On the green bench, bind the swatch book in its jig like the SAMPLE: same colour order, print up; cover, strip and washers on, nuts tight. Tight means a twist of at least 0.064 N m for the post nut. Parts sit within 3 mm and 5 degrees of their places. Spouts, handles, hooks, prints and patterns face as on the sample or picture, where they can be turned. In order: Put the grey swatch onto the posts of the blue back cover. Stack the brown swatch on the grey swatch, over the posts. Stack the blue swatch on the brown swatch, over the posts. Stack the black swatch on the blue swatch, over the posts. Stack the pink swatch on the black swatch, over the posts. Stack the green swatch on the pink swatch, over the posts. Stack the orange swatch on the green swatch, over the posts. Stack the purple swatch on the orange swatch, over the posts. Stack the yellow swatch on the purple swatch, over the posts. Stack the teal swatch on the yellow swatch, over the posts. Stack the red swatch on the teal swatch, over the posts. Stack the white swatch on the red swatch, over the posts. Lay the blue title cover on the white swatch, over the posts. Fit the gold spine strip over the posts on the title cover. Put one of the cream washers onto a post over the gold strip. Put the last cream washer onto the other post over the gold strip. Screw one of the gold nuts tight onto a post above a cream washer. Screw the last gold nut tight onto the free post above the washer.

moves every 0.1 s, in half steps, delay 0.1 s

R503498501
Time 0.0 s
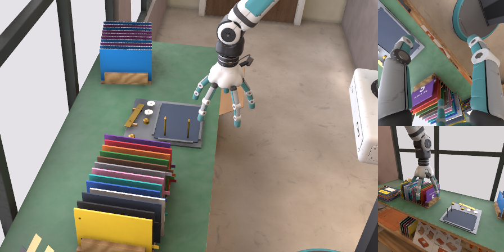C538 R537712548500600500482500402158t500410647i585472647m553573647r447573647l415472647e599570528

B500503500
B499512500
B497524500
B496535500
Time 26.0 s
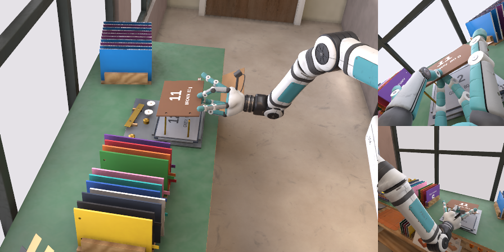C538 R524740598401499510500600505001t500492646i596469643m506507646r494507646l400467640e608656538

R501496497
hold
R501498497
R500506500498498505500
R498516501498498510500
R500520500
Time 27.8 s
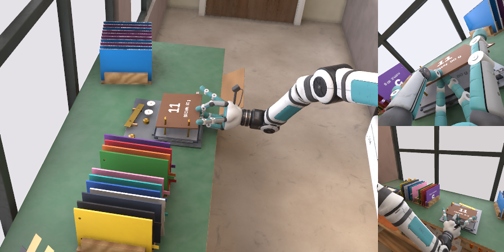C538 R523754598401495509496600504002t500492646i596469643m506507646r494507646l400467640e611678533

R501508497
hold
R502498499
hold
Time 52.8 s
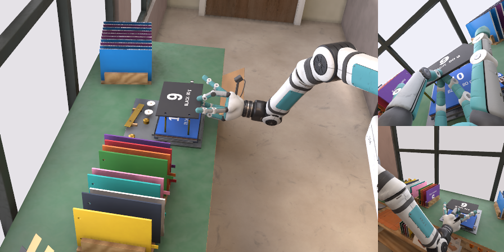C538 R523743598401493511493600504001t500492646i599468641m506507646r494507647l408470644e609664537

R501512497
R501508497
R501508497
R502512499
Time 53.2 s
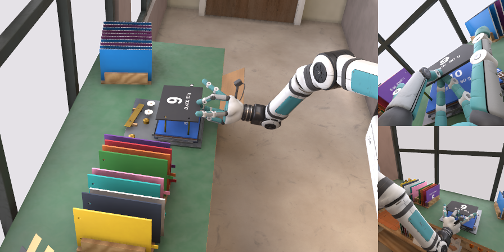C538 R523747598401493511493600503001t500492646i599468641m506507646r494507647l408470644e609669535

R502514499503502501500
R501520497
R501524497502500499500
R503524497
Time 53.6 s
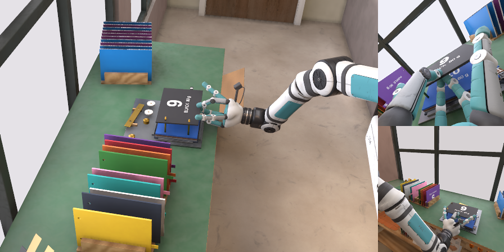C538 R523750598401492511493600504001t500492646i599468641m506507646r494507647l408470644e610674534

R503520497502500499500
R501516497
R501508497
R502502499
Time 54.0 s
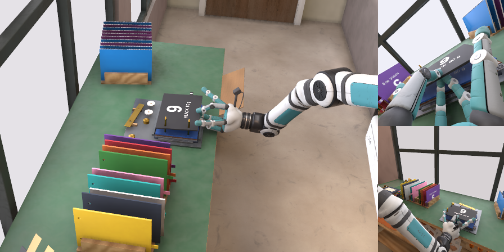C538 R524756598401493511494600505001t500492646i599468641m506507646r494507647l408470644e611681531

hold
Rt499523483m487482484r511486489
R501496497
hold
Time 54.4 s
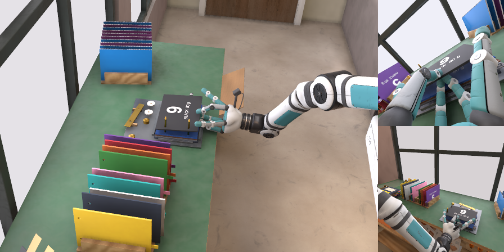C538 R524756598401493511494600505001t500492646i599468641m506507646r494507647l408470644e611682531

Rt499518488m490486489r508489492
R503498497t500506497i501500500m496495497r503496498
R505498498t500499500m500501500r499500500
R514496496r500501500
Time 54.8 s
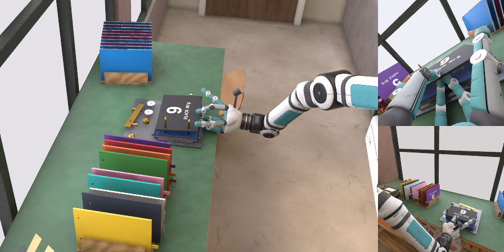C538 R524756598401493511494600505002t500491646i599468641m506507646r494507647l408470644e611682531

R522496495t500500499m500501500
R532492488501500497500t500500499i499500501m500500499r500500499
R537486479500502496500t500498500i500500501m501501499r499501499
R519474469493506490500t500497500i503499498r498502499l494498497
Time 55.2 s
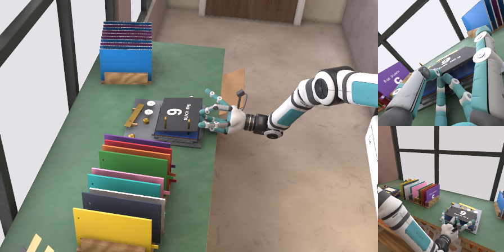C538 R528756597401494511495600505007t500490646i600468640m507510647r493509648l408470644e612678533

R498468461485508485500i507498495r499502499l488496492
R484460459481508482500t500498501i505498496l486496490
R476456452478512479500i509497493m500501501r500501500l489497492
R468452444473514475500t500499500l490497492
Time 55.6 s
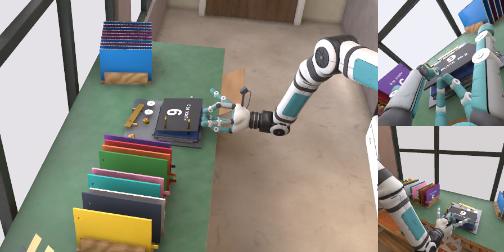C538 R529751590402505517505600496010t500487646i603467637m508510646r492511646l398467638e608655538

R462450436470516472500i507498494
R456448427466520469500i507498494
R451446419465522465500i504499496l498499498
R445444411462524464500i503499497
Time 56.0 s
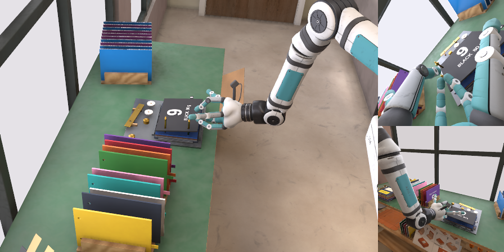C538 R521741577408530526523593472012t500486646i609465632m508511647r492511647l389464631e597626531

R441446408462526464500
R440450404462528464500
R440452404463528466500
R440456404464528468500
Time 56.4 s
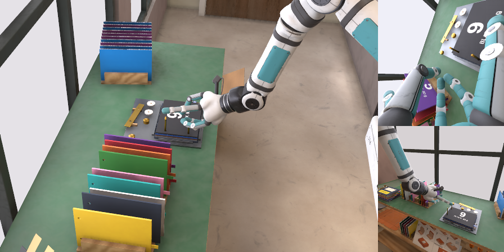C538 R508731557426560530536573442012t500486646i612464630m508511647r492511647l388463630e586600510

R441462404466530469500
R441468402469532470500
R440472400469534470500
R442478399470534472500
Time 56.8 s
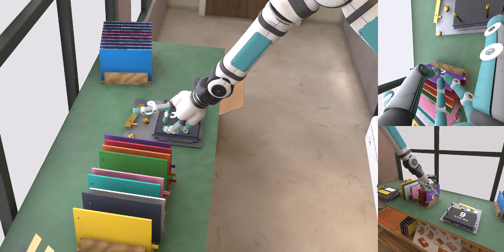C538 R496723536448582526533547418012t500486646i612464630m508511647r492511647l387463629e581590491

R443484396472534471500
R443492398472536471500
R445496402474538472500
R452504412475536474500
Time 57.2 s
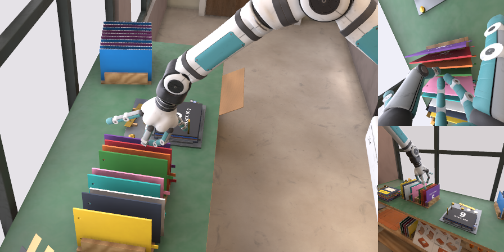C538 R483720514473595517516522404012t500486646i612464630m508511647r492511647l387463629e573593479

R459508424479532477500
R469514446482526480500
R479518463485520485500
R488516477489516490500
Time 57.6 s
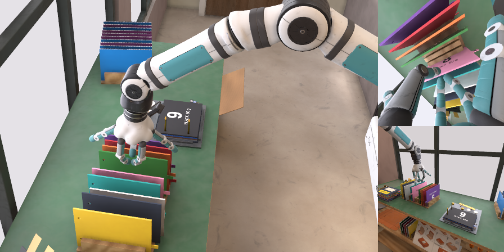C538 R473722496494600506494505400012t500486646i612464630m508511647r492511647l387463629e563607474

R494510487493510494500
R499504494497504497500
hold
hold
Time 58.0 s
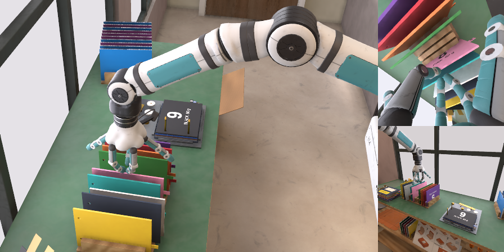C538 R471725492500600500486500401012t500486646i612464630m508511647r492511647l387463629e560614474

hold
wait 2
R502498505
R503498507
hold
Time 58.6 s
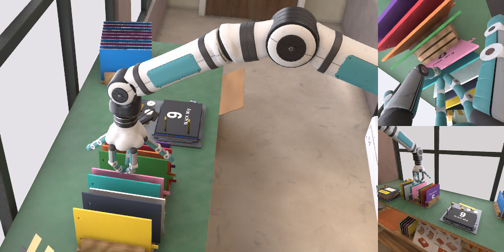C538 R471725493500600500486500401012t500486646i612464630m508511647r492511647l387463629e560615474

hold
hold
R502512499
R502524499
R502528499
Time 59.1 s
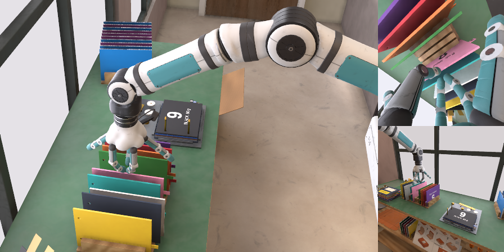C538 R471726493500600500486500401012t500486646i612464630m508511647r492511647l387463629e560615474

R503524501
R504520500
R504514500
hold
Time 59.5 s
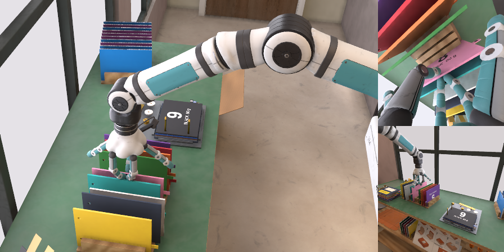C538 R471732493500600500486500401012t500486646i612464630m508511647r492511647l387463629e559619475

R503502501
Rm501501500
hold
Rt500501500m499499500r501500500
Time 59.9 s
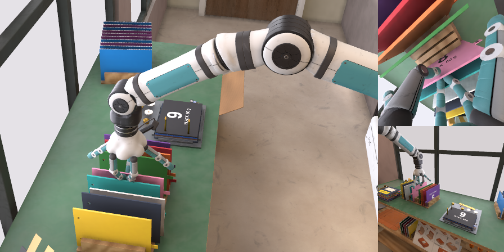C538 R471733493500600500486500401011t500486646i612464630m508510646r492510646l387463629e559619475

Rt500504500m498497500r503497500
hold
Rt500504500m497497500r503497500
Rt500499500m496496500r503496500
Rt500504497m497497497r503497497
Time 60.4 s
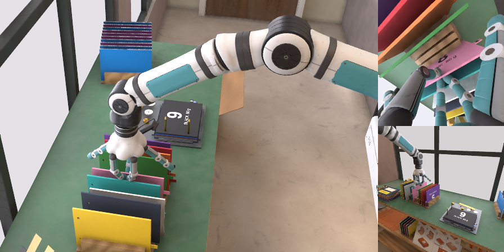C538 R471733493500600500486500401006t500489647i612464630m507508647r493508647l387463629e559620475

Rt500514492i496501504m492491492r508490492l503501502
Rt500522485i494502505m488485486r512485486l506502505
R503494501t500522484i494502505m487484485r513484485l506502505
R503486501t500521485i494502505r513483485l506502505
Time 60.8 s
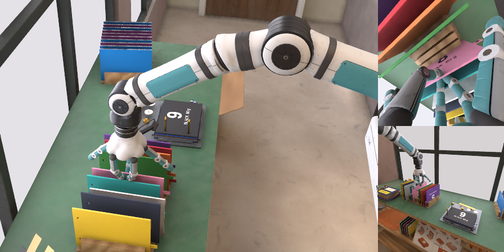C538 R472733493500600500486500401002t500491645i609465632m506507646r494507646l391464632e559620475

R503474501i494502505m487484486l506502505
R503458501i494502505l506502505
R504440500i494502504l506502504
R511420500i497501502l506502504
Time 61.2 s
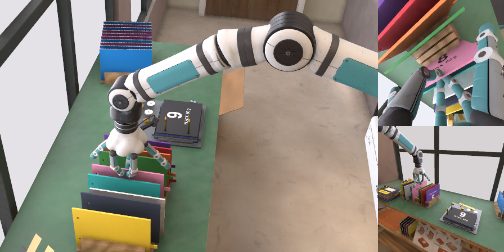C538 R472728493500600500486500401001t500492645i602467638m506507646r494507646l397466638e560616474

R522408499
R534402498i497501502l504502503
R544400496
R552402494
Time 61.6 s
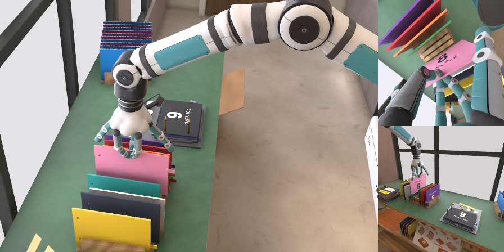C538 R476710492499600500486500401001t500492645i599468641m506507646r494507646l403468642e566602473

R558410498503498501500l500500499
R554424517510488507500
R546438539516478512500l500500499
R537460553520474515500l504501502
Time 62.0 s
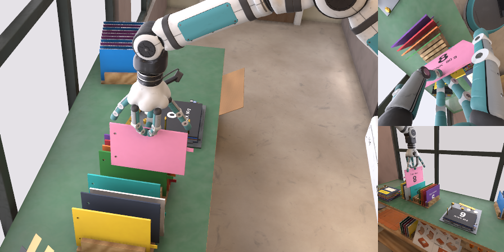C538 R488689494495600505492505400001t500492645i596469642m506507646r494507646l405469642e582580471

R530478563521474517500l506502503
R527494571521474517500
R526504574521474517500
R525512576521474517500
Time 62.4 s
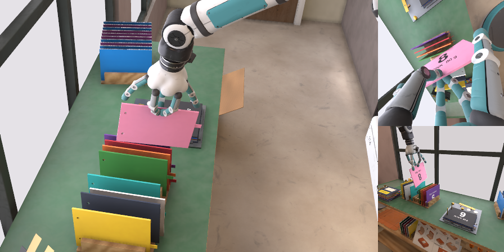C538 R493685506482597516508518402001t500492645i596469642m506507646r494507646l410471645e589574472

R524518579522474519500
R525524581522476519500
R525530581522476519500
R523534582522474521500
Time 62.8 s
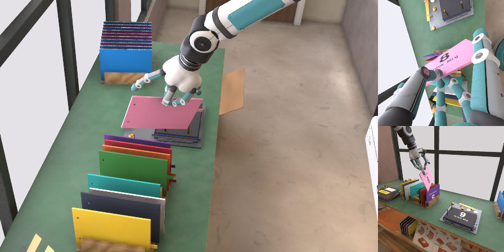C538 R497690524466590526523535409001t500492645i596469642m505507646r494507646l411471645e595572477

R523538582522474521500
R526542583522476521500
R526542583521476521500
R526542583522476521500
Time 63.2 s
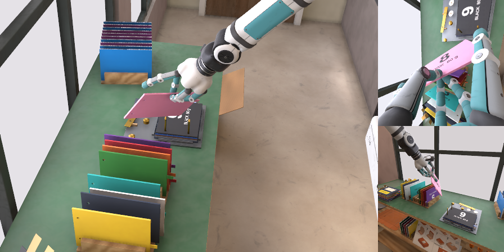C538 R502698541447579531533553422001t500492645i596469642m505507646r494507646l411471645e595574486

R528542582522476521500
R529544579523478522500
R527544575524478524500
R528546573524478524500
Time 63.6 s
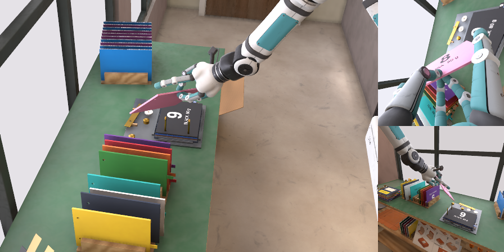C538 R507709561428562532536572441001t500492645i596469642m505507646r494506646l411471645e594587505

R529546570524478524500
R528546568524480524500
R529544564524480524500
R530544561526480523500
